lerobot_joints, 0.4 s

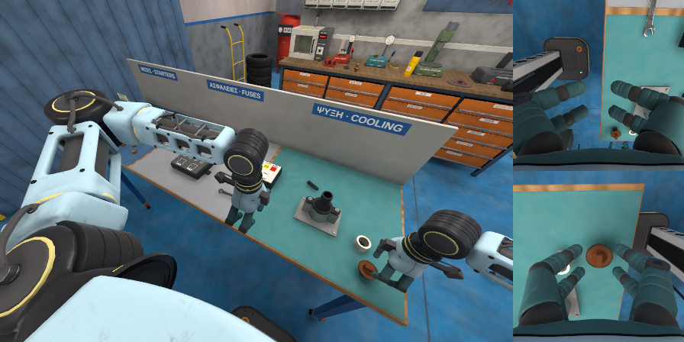R joints 89 55 -106 116 82 -75 -118, 414 -202 964, 0 0 -100, -100 0 0, 41, tips 19 -29 131, 19 29 131, -19 29 131, -19 -28 131. L joints 108 60 -104 139 97 -85 -102, 322 170 1073, 0 0 -100, 100 0 0, 26, tips 19 21 109, 19 -21 109, -19 -21 109, -19 21 109. Torso joints 790. Base. Head 29 46. Camera 124 39 1491, 61 34 -72, 49 -87 0
{"right_j1.pos": 89.4, "right_j2.pos": 55.4, "right_j3.pos": -106.4, "right_j4.pos": 116.0, "right_j5.pos": 82.0, "right_j6.pos": -75.0, "right_j7.pos": -118.1, "right_grip.pos": 37, "right_thumb_x.pos": 18.6, "right_thumb_y.pos": -28.5, "right_thumb_z.pos": 131.2, "right_index_x.pos": 18.6, "right_index_y.pos": 28.8, "right_index_z.pos": 131.3, "right_middle_x.pos": -18.6, "right_middle_y.pos": 28.7, "right_middle_z.pos": 131.3, "right_ring_x.pos": -18.6, "right_ring_y.pos": -28.5, "right_ring_z.pos": 131.3, "left_j1.pos": 107.8, "left_j2.pos": 59.7, "left_j3.pos": -104.0, "left_j4.pos": 139.0, "left_j5.pos": 96.6, "left_j6.pos": -84.5, "left_j7.pos": -101.9, "left_grip.pos": 23, "left_thumb_x.pos": 18.7, "left_thumb_y.pos": 21.0, "left_thumb_z.pos": 109.2, "left_index_x.pos": 18.6, "left_index_y.pos": -21.2, "left_index_z.pos": 109.1, "left_middle_x.pos": -18.6, "left_middle_y.pos": -21.0, "left_middle_z.pos": 109.0, "left_ring_x.pos": -18.6, "left_ring_y.pos": 20.9, "left_ring_z.pos": 109.0, "t1.pos": 789.7, "forward.pos": 0.0, "left.pos": 0.0, "turn_left.pos": 0.0, "pan.pos": 29.1, "tilt.pos": 45.9}

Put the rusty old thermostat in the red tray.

{"right_j1.pos": 88.1, "right_j2.pos": 55.2, "right_j3.pos": -107.0, "right_j4.pos": 115.7, "right_j5.pos": 80.7, "right_j6.pos": -73.9, "right_j7.pos": -116.9, "right_grip.pos": 37, "right_thumb_x.pos": 18.6, "right_thumb_y.pos": -28.8, "right_thumb_z.pos": 131.2, "right_index_x.pos": 18.6, "right_index_y.pos": 29.6, "right_index_z.pos": 131.4, "right_middle_x.pos": -18.6, "right_middle_y.pos": 29.1, "right_middle_z.pos": 131.4, "right_ring_x.pos": -18.6, "right_ring_y.pos": -28.9, "right_ring_z.pos": 131.3, "left_j1.pos": 107.9, "left_j2.pos": 59.8, "left_j3.pos": -103.9, "left_j4.pos": 139.1, "left_j5.pos": 96.7, "left_j6.pos": -84.6, "left_j7.pos": -101.8, "left_grip.pos": 23, "left_thumb_x.pos": 18.7, "left_thumb_y.pos": 20.3, "left_thumb_z.pos": 109.1, "left_index_x.pos": 18.6, "left_index_y.pos": -20.6, "left_index_z.pos": 109.1, "left_middle_x.pos": -18.6, "left_middle_y.pos": -21.1, "left_middle_z.pos": 109.3, "left_ring_x.pos": -18.6, "left_ring_y.pos": 20.8, "left_ring_z.pos": 108.6, "t1.pos": 789.7, "forward.pos": 0.0, "left.pos": 0.2, "turn_left.pos": 0.0, "pan.pos": 29.1, "tilt.pos": 45.9}
